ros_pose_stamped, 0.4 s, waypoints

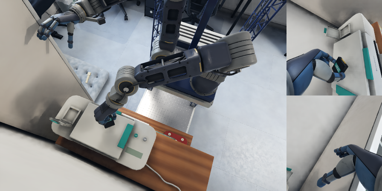R 507 -448 370, 85 0 -53, 50 -34 80, 81, tips 13 -11 103, 18 89 104, 3 90 105, -11 90 102. L 655 -209 199, 17 17 -97, -71 70 0, 22, tips 13 -15 105, 12 -62 105, 5 -38 53, -9 -35 48. Camera 773 -25 838, -38 -14 -91, -39 92 2
right_pose: {position: {x: 0.5068, y: -0.4477, z: 0.3699}, orientation: {x: 0.716, y: 0.503, z: 0.397, w: 0.278}}
right_gripper: {position: 0.0806}
right_thumb: {thumb_x: 0.0125, thumb_y: -0.0108, thumb_z: 0.1031}
right_index: {index_x: 0.0177, index_y: 0.0890, index_z: 0.1043}
right_middle: {middle_x: 0.0033, middle_y: 0.0896, middle_z: 0.1053}
right_ring: {ring_x: -0.0105, ring_y: 0.0899, ring_z: 0.1022}
left_pose: {position: {x: 0.6553, y: -0.2086, z: 0.1989}, orientation: {x: -0.382, y: 0.916, z: 0.048, w: 0.112}}
left_gripper: {position: 0.0224}
left_thumb: {thumb_x: 0.0126, thumb_y: -0.0152, thumb_z: 0.1046}
left_index: {index_x: 0.0121, index_y: -0.0625, index_z: 0.1054}
left_middle: {middle_x: 0.0054, middle_y: -0.0380, middle_z: 0.0530}
left_ring: {ring_x: -0.0087, ring_y: -0.0354, ring_z: 0.0475}

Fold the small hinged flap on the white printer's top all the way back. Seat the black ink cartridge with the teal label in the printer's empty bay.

right_pose: {position: {x: 0.5067, y: -0.4477, z: 0.3699}, orientation: {x: 0.715, y: 0.503, z: 0.397, w: 0.278}}
right_thumb: {thumb_x: 0.0125, thumb_y: -0.0103, thumb_z: 0.1033}
left_pose: {position: {x: 0.6597, y: -0.2664, z: 0.1980}, orientation: {x: -0.237, y: 0.964, z: 0.027, w: 0.115}}
left_gripper: {position: 0.0070}
left_thumb: {thumb_x: 0.0137, thumb_y: -0.0314, thumb_z: 0.1016}
left_index: {index_x: 0.0140, index_y: -0.0474, index_z: 0.1024}
left_middle: {middle_x: 0.0054, middle_y: -0.0380, middle_z: 0.0529}
